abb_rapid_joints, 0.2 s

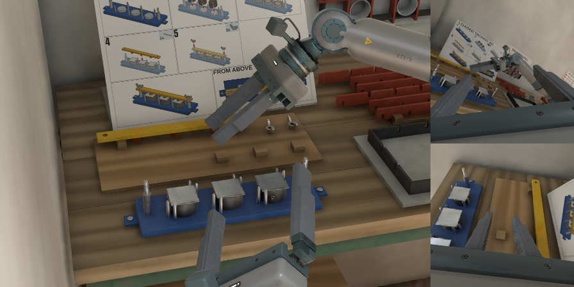R joints 52 21 -51 81 -108 58 -27, 746 26 78, 30 71 -63, 92 -39 -1, 41. L joints -19 3 25 139 -88 60 -17, 436 193 190, 73 -67 14, -58 -50 64, 128. Torso joints 701. Base. Camera -111 658 740, 68 -49 -54, -60 -80 -1
T_ROB_R: MoveAbsJ [52.3,20.7,-50.8,81.5,-107.6,57.8,-27.4], vmax, fine, tool0;
T_ROB_R: g_MoveTo 41.3;
T_ROB_L: MoveAbsJ [-18.8,2.6,25.4,139.1,-87.7,60.4,-16.7], vmax, fine, tool0;
T_ROB_L: g_MoveTo 128.0;
Set_torso [700.6];
Set_base [0.0,0.0,0.0];

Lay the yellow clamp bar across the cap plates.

T_ROB_R: MoveAbsJ [58.1,13.5,-49.4,61.4,-101.5,56.5,-41.0], vmax, fine, tool0;
T_ROB_L: MoveAbsJ [-18.8,2.6,25.5,139.1,-87.6,60.4,-16.8], vmax, fine, tool0;
